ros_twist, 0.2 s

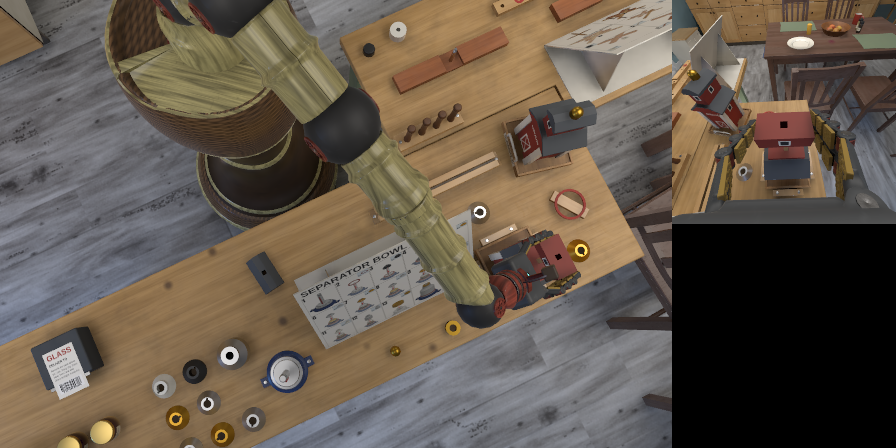R 801 -250 312, 62 49 -61, 62 -78 0, 83. Base. Camera 385 -429 1511, -3 12 -99, 97 24 0

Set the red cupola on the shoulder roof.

twist: {linear: {x: 0.006, y: -0.003, z: -0.007}, angular: {x: -0.02, y: -0.03, z: 0.00}}
gripper: {position: 0.074}
cmd_vel: {linear: {x: 0.000, y: 0.000}, angular: {z: 0.00}}
